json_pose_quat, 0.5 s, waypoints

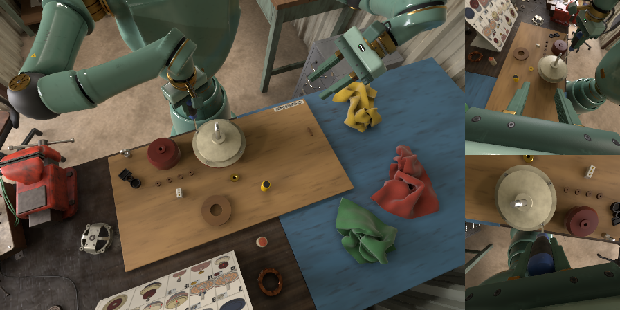R 366 -63 222, 0 -1 -100, 38 -93 1, 29. L 501 237 359, -1 -71 -70, -100 1 0, 45. Base. Camera 770 -78 801, -36 13 -93, 34 94 0
{"right": {"position": [0.366, -0.063, 0.222], "rotation": [0.005, 0.981, 0.192, 0.000], "gripper": 0.029}, "left": {"position": [0.501, 0.237, 0.359], "rotation": [0.275, 0.649, -0.655, 0.271], "gripper": 0.045}, "base": [0.000, 0.000, 0.000]}

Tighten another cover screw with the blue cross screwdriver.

{"right": {"position": [0.366, -0.062, 0.209], "rotation": [0.005, 0.985, 0.174, -0.001], "gripper": 0.019}}
